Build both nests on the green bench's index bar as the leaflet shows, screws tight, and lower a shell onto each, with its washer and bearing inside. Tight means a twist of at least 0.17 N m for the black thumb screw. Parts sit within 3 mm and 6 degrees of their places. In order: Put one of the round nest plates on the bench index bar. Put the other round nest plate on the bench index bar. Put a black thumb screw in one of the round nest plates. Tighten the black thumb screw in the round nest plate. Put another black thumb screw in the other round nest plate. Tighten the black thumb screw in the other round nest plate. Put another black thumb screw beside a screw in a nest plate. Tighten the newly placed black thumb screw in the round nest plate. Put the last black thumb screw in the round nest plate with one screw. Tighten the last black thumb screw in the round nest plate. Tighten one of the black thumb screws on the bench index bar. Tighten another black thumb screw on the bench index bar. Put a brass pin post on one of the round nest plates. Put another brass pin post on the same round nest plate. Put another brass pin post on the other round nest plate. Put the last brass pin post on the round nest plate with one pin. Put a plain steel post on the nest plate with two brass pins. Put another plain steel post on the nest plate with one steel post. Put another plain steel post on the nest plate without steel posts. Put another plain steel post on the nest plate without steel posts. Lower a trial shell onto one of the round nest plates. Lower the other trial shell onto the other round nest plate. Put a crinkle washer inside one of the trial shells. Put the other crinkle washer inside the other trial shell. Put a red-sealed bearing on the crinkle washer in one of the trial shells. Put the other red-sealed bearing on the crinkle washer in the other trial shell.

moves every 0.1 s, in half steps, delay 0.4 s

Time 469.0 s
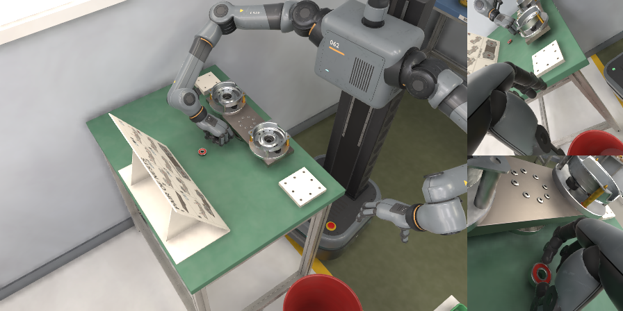C552 R479778489499600500594501465013t517524608i526564610m506544575r487540567e487702569 L595743381500600499568499427096t517513622i529394623m506393625r482393621e677709415

R502478500m500500497r500500497
R500456500m500500497r500500497
R500436502500496500500m500500497r500500497e502466512
R504416517500484500500e502458512
R510410534500468500500m500500497r500501497e505458519
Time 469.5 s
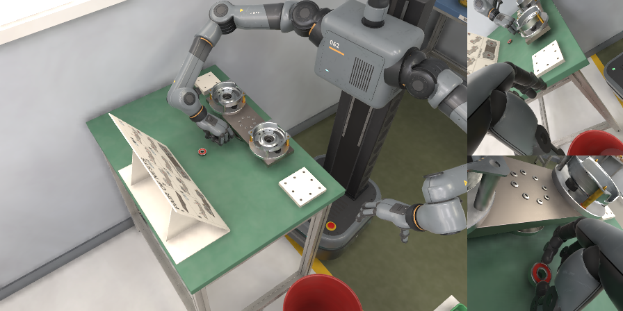C552 R479777489499600500594501465012t517525608i526565609m506544571r487540563e487701569 L595743381500600499568499427096t517513622i529394623m506393625r482393621e677709415

R513416552500454500500e507460521
R517428571500446498500e511462526
R519436581500440498500m500500497r500501498e514466532
R523444586502438500500e519468539
R522448588502440500500e523464539
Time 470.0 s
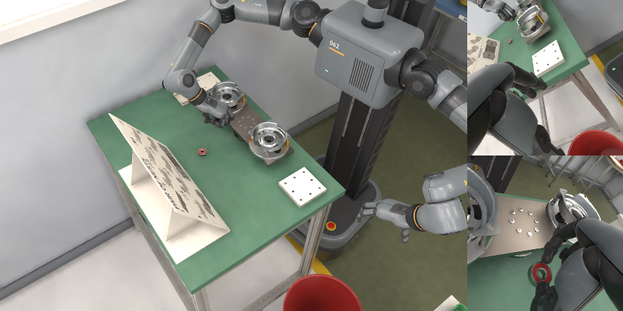C552 R480757494498600499598501481012t517525608i526565609m506544567r487541559e488692572 L595744381500600499568499427096t517513622i529394623m506393625r482393621e677709415

R520454588502442498500
R519486583502450498500
R518526573504460499500
R510558542502476498500
R502572514
